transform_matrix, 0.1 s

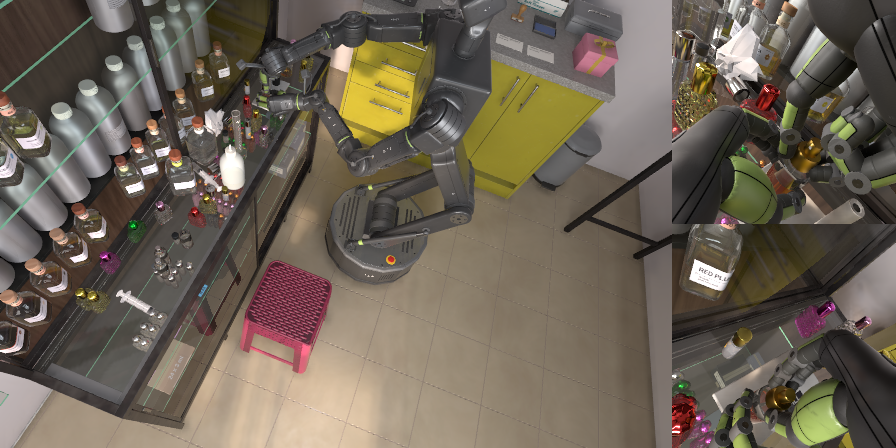R 617 -52 83, 1 0 -100, 36 -93 0, 16, tips 15 30 125, 25 61 126, 6 61 125, -10 41 57, -21 41 52. L 619 -50 46, 70 -58 -42, -63 -77 1, 28, tips 15 -24 124, 24 -66 125, 7 -68 125, -10 -43 56, -22 -42 50. Base. Camera 313 1059 1142, -5 -50 -86, -97 -18 16
right matrix: 0.935 0.355 0.010 0.617 0.355 -0.935 0.000 -0.052 0.009 0.003 -1.000 0.083; gripper: 0.016; thumb: 0.015 0.030 0.125; index: 0.025 0.061 0.126; middle: 0.006 0.061 0.125; ring: -0.010 0.041 0.057; little: -0.021 0.041 0.052
left matrix: 0.329 -0.633 0.701 0.619 -0.262 -0.774 -0.576 -0.050 0.907 0.006 -0.421 0.046; gripper: 0.028; thumb: 0.015 -0.024 0.124; index: 0.024 -0.066 0.125; middle: 0.007 -0.068 0.125; ring: -0.010 -0.043 0.056; little: -0.022 -0.042 0.050
base: 0.000 0.000 0.000

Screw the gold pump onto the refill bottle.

right matrix: 0.929 0.369 0.009 0.618 0.369 -0.929 0.001 -0.053 0.009 0.003 -1.000 0.083; gripper: 0.022; thumb: 0.015 0.026 0.124; index: 0.025 0.065 0.126; middle: 0.007 0.065 0.125; ring: -0.010 0.040 0.057
left matrix: 0.330 -0.632 0.701 0.619 -0.263 -0.775 -0.575 -0.051 0.907 0.005 -0.422 0.046; gripper: 0.013; thumb: 0.018 -0.052 0.115; index: 0.022 -0.053 0.121; middle: 0.006 -0.053 0.118; ring: -0.010 -0.042 0.056
